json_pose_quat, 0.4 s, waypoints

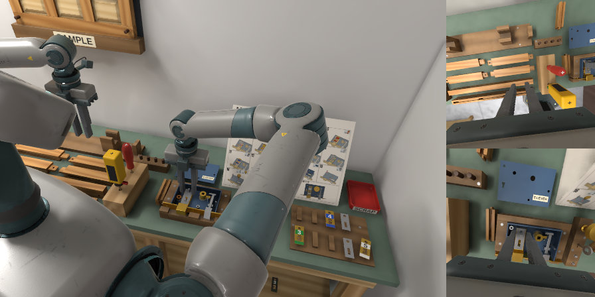R 520 60 65, -1 -1 -100, 28 -96 1, 29. L 426 386 231, -1 0 -100, 28 -96 0, 24. Base. Camera -41 -332 805, 69 34 -64, 47 -88 5
{"right": {"position": [0.520, 0.060, 0.065], "rotation": [0.004, 0.990, 0.140, -0.005], "gripper": 0.029}, "left": {"position": [0.426, 0.386, 0.231], "rotation": [0.001, 0.990, 0.141, -0.004], "gripper": 0.024}, "base": [0.000, 0.000, 0.000]}

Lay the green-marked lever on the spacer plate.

{"right": {"position": [0.529, 0.012, 0.097], "rotation": [0.003, 0.990, 0.144, -0.006]}, "left": {"position": [0.426, 0.385, 0.232], "rotation": [0.004, 0.990, 0.142, -0.002]}}
